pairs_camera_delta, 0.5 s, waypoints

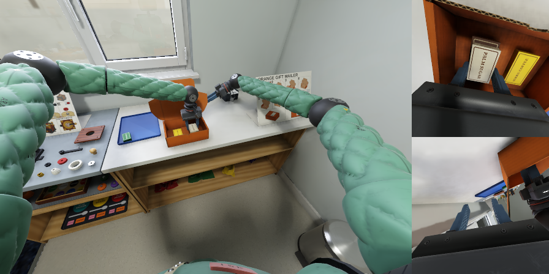R 14 -249 907, -84 46 27, 3 54 -84, 50. L -80 -61 833, 0 73 69, -95 21 -22, 49. Base. Camera 1345, 0 -73 -68

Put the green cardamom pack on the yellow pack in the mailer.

R: position x=+0 y=+0 z=-1 | L: position x=+0 y=+1 z=+2 rotation rx=-0.1 ry=+0.0 rz=+0.0 grip=+15 | base forward=+0 left=+0 turn_left=+0.0
